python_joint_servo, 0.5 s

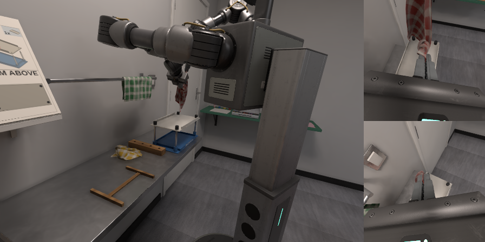R joints 137 -7 -125 104 -70 1 35, 592 -84 491, 66 -28 -70, -39 -92 0, 2. L joints 100 33 -100 134 -39 -37 116, 494 28 394, 53 -63 -57, -82 -55 -15, 2. Torso joints 867. Base. Camera -382 667 487, 76 -58 -28, -59 -81 7
right.servo_j([2.396, -0.116, -2.183, 1.813, -1.222, 0.013, 0.609])
right.gripper.move(0.002)
left.servo_j([1.750, 0.579, -1.752, 2.341, -0.685, -0.649, 2.029])
left.gripper.move(0.002)
torso.move(0.867)
base.move(0.000, 0.000, 0.000)

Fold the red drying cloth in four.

right.servo_j([2.396, -0.116, -2.183, 1.812, -1.222, 0.013, 0.608])
right.gripper.move(0.003)
left.servo_j([1.750, 0.579, -1.752, 2.343, -0.685, -0.650, 2.031])
left.gripper.move(0.028)
